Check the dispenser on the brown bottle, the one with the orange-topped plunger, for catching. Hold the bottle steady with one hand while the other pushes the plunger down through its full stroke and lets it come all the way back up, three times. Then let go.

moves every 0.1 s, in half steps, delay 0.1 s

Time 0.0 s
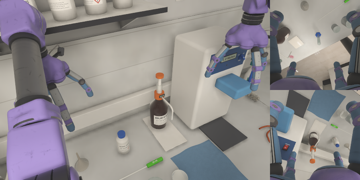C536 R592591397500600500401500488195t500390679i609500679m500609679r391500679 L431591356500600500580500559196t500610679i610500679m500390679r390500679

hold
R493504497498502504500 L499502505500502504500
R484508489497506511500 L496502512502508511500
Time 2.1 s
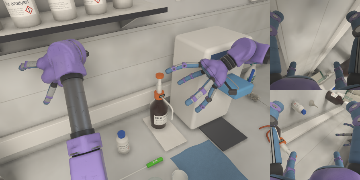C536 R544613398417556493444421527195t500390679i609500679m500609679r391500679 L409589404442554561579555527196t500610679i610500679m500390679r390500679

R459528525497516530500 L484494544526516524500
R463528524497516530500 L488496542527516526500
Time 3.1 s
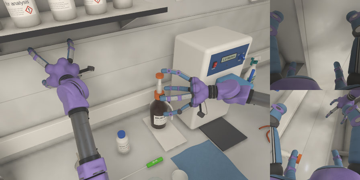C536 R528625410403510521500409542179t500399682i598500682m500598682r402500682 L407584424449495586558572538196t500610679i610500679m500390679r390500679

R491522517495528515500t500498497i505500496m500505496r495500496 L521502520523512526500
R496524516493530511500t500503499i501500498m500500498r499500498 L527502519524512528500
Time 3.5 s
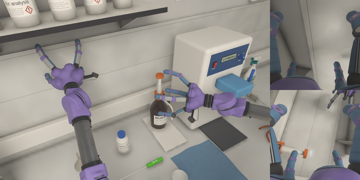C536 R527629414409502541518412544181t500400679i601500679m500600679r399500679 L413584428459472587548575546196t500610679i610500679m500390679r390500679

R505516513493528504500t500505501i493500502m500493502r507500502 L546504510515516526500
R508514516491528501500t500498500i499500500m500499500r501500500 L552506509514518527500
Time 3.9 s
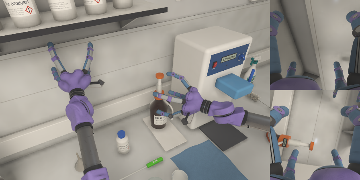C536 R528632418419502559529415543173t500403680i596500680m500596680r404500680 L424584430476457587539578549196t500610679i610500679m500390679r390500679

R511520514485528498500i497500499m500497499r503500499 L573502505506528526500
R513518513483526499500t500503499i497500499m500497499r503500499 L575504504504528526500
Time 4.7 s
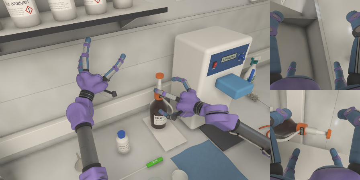C536 R534641425445525580543427552155t500411679i586500679m500585679r414500679 L458586431529456585527589537196t500610679i610500679m500390679r390500679

R511518514477520493500t500503500 L582500497486530523500
R511518514475520494500t500503500 L583498499484528524500
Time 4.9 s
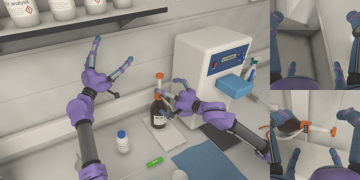C536 R535643426451532581545430555150t500414679i583500679m500583679r417500679 L467586431541462583524592531196t500610679i610500679m500390679r390500679

R511518514475520494500t500504500 L585498498484528524500
R507516512480516493500i493500500m500493500r507500500 L575500497485524521500
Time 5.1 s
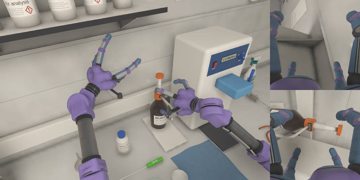C536 R537645428457540581548434558147t500415679i582500679m500582679r418500679 L476587430552471580519596523196t500610679i610500679m500390679r390500679

R505512509484514496500t500501500i499500500m500499500r501500500 L558500496486518515500
R503508505489508497500t500501500r499500500 L535500496490510511500
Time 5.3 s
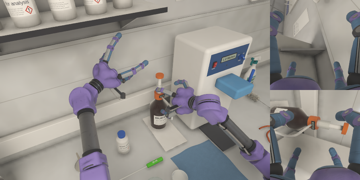C536 R537647429462547580549437560142t500417679i579500679m500579679r421500679 L484587430560478577514598517196t500610679i610500679m500390679r390500679

R502504503496504498500i503500500m500503500
hold
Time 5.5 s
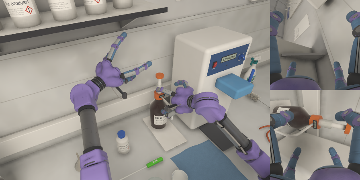C536 R538648429464550579550439561143t500418678i581500679m500580679r420500679 L487587430563483576511599513196t500610679i610500679m500390679r390500679

hold
hold
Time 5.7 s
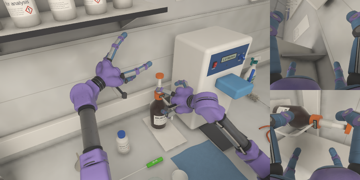C536 R538648429465550579550439561144t500418678i581500679m500581679r419500679 L487587429563483576511599513196t500610679i610500679m500390679r390500679

hold
R488516523t500503500i498500500m500497500r502500500 L500500500
R475536548t500507500i491500500m500491500r509500500 L502500499
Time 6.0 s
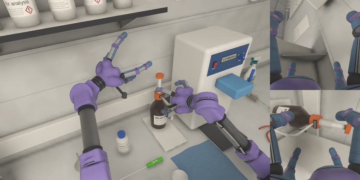C536 R538648429465550579550439561144t500418678i581500679m500581679r419500679 L487587429563483576511599513196t500610679i610500679m500390679r390500679

R467548562t500504500i495500500m500495500r505500500 L502502499500502500500
R466548564t500510500i486500500m500486500r514500500 L505502497500504500500
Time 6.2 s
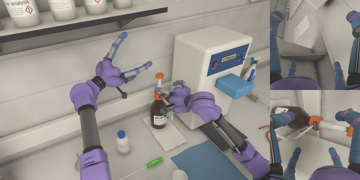C536 R535652434465550579550439561138t500421678i579500679m500579679r421500679 L488587429563483576511599513196t500610679i610500679m500390679r390500679

R469544565t500501500i499500500m500499500r501500500 L504502495
R471540561i498500500m500498500r502500500 L504504495500502500500
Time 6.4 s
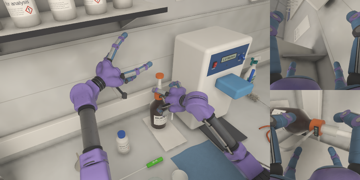C536 R532657441465550579550439561130t500425679i574500679m500574679r426500679 L488587429564483575511599513196t500610679i610500679m500390679r390500679

R477532551t500501500m500502500 L504504495500504500500
R484524540t500505500i498500500m500498500r502500500 L504500495
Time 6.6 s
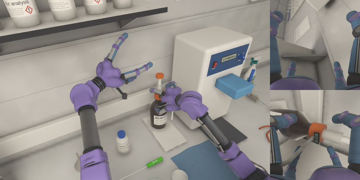C536 R529661447465550579550439561127t500426679i572500679m500572679r428500679 L488588429564483575511599513196t500610679i610500679m500390679r390500679

R489516528t500506500i492500500m500492500r508500500 L502502496500502500500
R494510517t500502500i498500500m500498500r502500500
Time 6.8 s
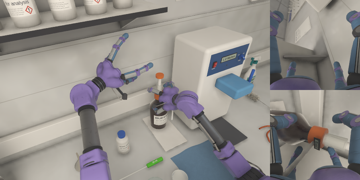C536 R527664452465550579550439561124t500428679i572500679m500572679r428500679 L489588428566483574511599513196t500610679i610500679m500390679r390500679

R497504507t500507499i491500499m500491499r509500499 L502500499
Rt500500501i502500500m500502500r498500500
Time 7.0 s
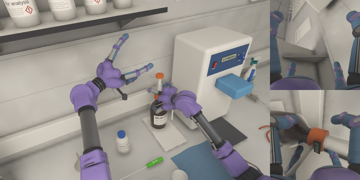C536 R526665454465550579550439561117t500430679i568500679m500567679r433500679 L489588428566483573512599513196t500610679i610500679m500390679r390500679

Rt500499500m500503500
Rt500505501i495500501m500495501r505500501
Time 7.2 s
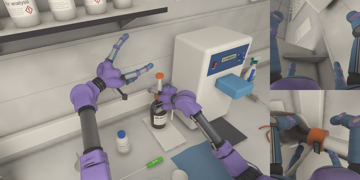C536 R526665454465550579550439561112t500434678i565500678m500565678r435500678 L489588428566483573512599513196t500610679i610500679m500390679r390500679

Rt500512500i488500500m500488500r512500500 L500500500
Rt500512500
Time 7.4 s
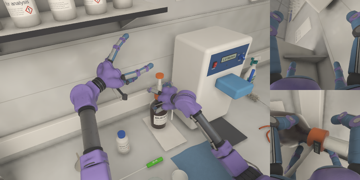C536 R526665454465551579550439561115t500432679i567500679m500567679r433500679 L489588428566483573512599513196t500610679i610500679m500390679r390500679

Rt500512500i488500500m500488500r512500500
Rt500512500i488500500m500488500r512499500
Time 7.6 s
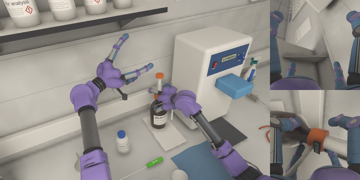C536 R526665454465551579550439561096t500442679i558500679m500558679r441501679 L489588428566483573512599513196t500610679i610500679m500390679r390500679

Rt500512500i488500500m500488500r513499500
Rt500513500i488500500m500492500r514499499
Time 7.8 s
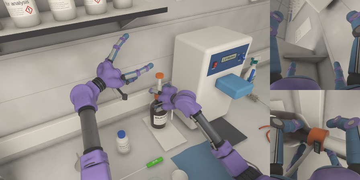C536 R526665454466551579550439561083t500449679i552500679m500552679r445501680 L489588428566483573512599513196t500610679i610500679m500390679r390500679

Rt500513500i488500500m500501499r514498499
Rt500513500i500500499m500502499r515498499
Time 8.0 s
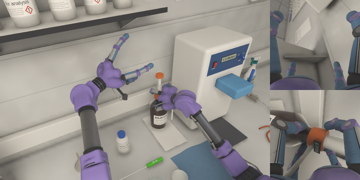C536 R526665454466550579550438561073t500457679i545500679m500549680r450502680 L489588428566483573512599513196t500610679i610500679m500390679r390500679

Rt500507499i502500499r515497499
Rt500509499r516495499
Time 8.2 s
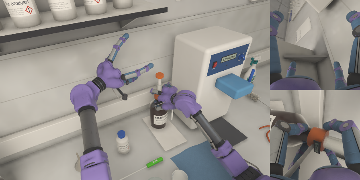C536 R526665454465550579550439561070t500462680i543500680m499552679r453505680 L489588428566483573512599513196t500610679i610500679m500390679r390500679

Rt500508496i489500497m501491497r511494495
Rt500517492i476500492m501478493r522493489
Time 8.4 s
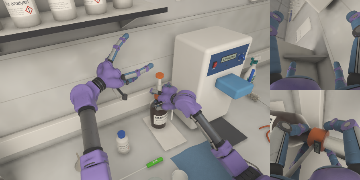C536 R526665454465551579550439561070t500463681i545500679m499553679r456507682 L489588428566483573512599513196t500610679i610500679m500390679r390500679

Rt500524487i467500486m501467487r533493482
Rt500523488i467501485m502465486r533493483
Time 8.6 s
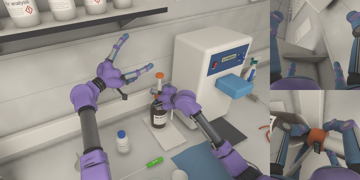C536 R526665454465551579550439561066t500466679i542500678m498551679r459507679 L489588428566483573512599513196t500610679i610500679m500390679r390500679

Rt500521489r531493485
Rm503465486r531492485
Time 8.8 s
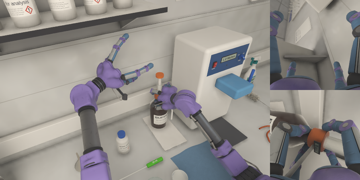C536 R526665454465551579550439561063t500468678i540499678m498550679r460507678 L489588428566483573512599513196t500610679i610500679m500390679r390500679

Rt500520490i469503485
R500502496
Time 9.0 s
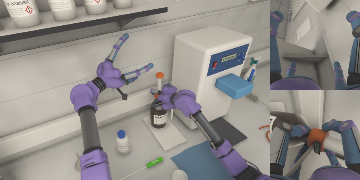C536 R526665455465551579550439561063t500468678i540499678m498550679r460508678 L489588428566483573512599513196t500610679i610500679m500390679r390500679

R500500496500500500500
R500484496493500497500
R497468495485500495500
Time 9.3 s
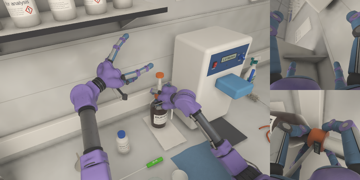C536 R526665455466551579550439562063t500468678i540499678m498550678r460507678 L489588428566483573512599513196t500610679i610500679m500390679r390500679

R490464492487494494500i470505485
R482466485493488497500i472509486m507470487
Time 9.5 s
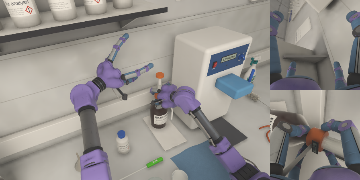C536 R526664454467557575549442565060t500467678i537496677m495547678r460506679 L489588428566483573512599513196t500610679i610500679m500390679r390500679

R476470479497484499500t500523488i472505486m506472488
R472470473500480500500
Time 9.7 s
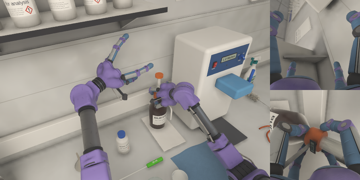C536 R524663453465560572545443569059t500466679i536495677m494544677r460504679 L489588428566483573512599513196t500610679i610500679m500390679r390500679

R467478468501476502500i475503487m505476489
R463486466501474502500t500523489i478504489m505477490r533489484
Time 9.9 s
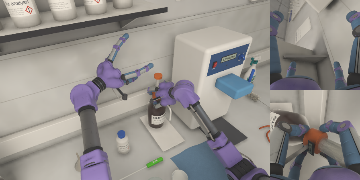C536 R521661451460561569539444573056t500466678i532496676m494541676r459509679 L489588428566483573512599513196t500610679i610500679m500390679r390500679

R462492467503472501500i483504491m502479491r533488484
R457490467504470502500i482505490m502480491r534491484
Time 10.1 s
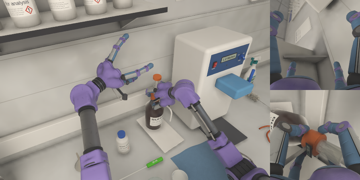C536 R517660447454561564533444576052t500466678i528495674m498538676r458509679 L489588428566483573512599513196t500610679i610500679m500390679r390500679

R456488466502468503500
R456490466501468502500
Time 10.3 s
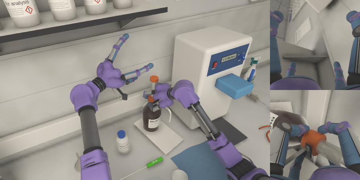C536 R512660444448561559524444579052t500466678i528495674m497538676r458509679 L489588428566483573512599513196t500610679i610500679m500390679r390500679

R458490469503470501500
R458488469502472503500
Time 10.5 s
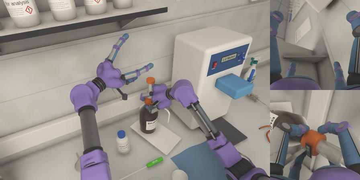C536 R507661440441561553515444582052t500466678i528495674m498538676r458509679 L489588428566483573512599513196t500610679i610500679m500390679r390500679

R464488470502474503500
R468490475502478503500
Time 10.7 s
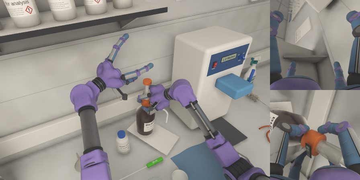C536 R502660437436561546507444583052t500466678i528495674m498538676r458510679 L489588428566483573512599513196t500610679i610500679m500390679r390500679

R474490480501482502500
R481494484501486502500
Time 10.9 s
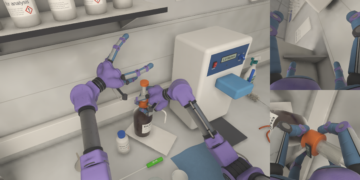C536 R498660434432561541500444583052t500466678i528495674m498538676r458510679 L489588428566483573512599513196t500610679i610500679m500390679r390500679

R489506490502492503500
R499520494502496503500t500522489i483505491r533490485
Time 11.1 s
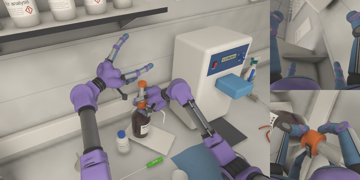C536 R496660433430561537495444583052t500466678i528495674m498538676r458510679 L489588428566483573512599513196t500610679i610500679m500390679r390500679

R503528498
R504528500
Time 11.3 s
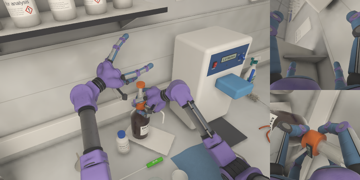C536 R495662432429561536494444583052t500467678i528496675m498539677r458510678 L489588428566483573512599513196t500610679i610500679m500390679r390500679

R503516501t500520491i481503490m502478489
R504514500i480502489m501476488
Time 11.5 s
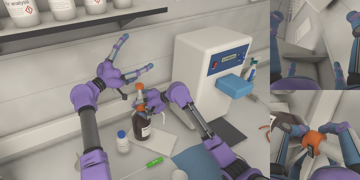C536 R495665432429561536494444583053t500468677i529497675m498540678r458511678 L489588428566483573512599513196t500610679i610500679m500390679r390500679

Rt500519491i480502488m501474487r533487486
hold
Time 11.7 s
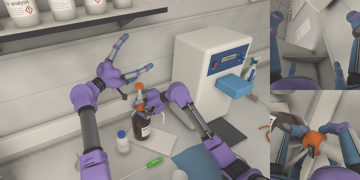C536 R495665432429561536494444583053t500469677i529498675m499541678r458512678 L489588428566483573512599513196t500610679i610500679m500390679r390500679

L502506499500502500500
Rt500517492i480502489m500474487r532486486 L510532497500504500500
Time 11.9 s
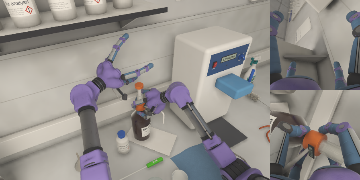C536 R495665432429561536494444583053t500469677i529498675m499541678r458513678 L489588428566483573512599513196t500610679i610500679m500390679r390500679

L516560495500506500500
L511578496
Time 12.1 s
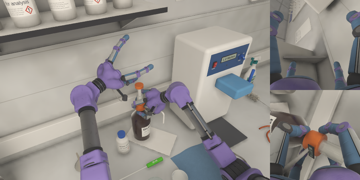C536 R495665432429561536494444583053t500469677i529498675m499541678r458513678 L490591427567483572512599513196t500610679i610500679m500390679r390500679

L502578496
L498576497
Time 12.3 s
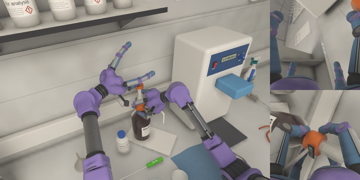C536 R495665432429561536494444583053t500469677i529498675m499541678r458513678 L491599427568483571512599512196t500608679i610500679m500390679r390500679

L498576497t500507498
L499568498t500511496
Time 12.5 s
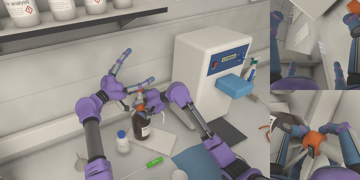C536 R495665432429561536494444583053t500469677i529498675m499541678r458513678 L491605427568482571512598513191t500601682i610500679m500390679r390500679

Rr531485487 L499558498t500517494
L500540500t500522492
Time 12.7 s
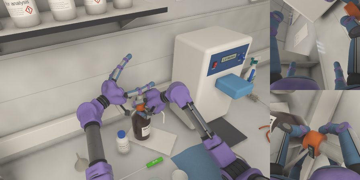C536 R495665432429561536494444583053t500469677i528498675m499541678r458513678 L491611426568482571512598514186t500595683i610500679m500390679r390500679

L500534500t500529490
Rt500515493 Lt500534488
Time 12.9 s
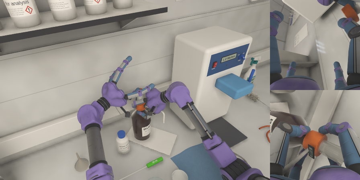C536 R495665433429561536494444583053t500469677i528498675m498542678r458513678 L491612426568481571512598515180t500589684i610500679m500390679r390500679

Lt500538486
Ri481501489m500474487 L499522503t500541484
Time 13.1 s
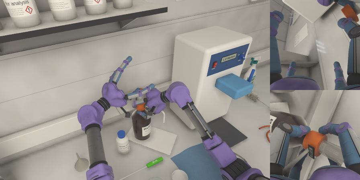C536 R495665433430561536494444582053t500470677i528499675m498542678r458513678 L491612426568480571513598515180t500590684i610500679m500390679r390500679

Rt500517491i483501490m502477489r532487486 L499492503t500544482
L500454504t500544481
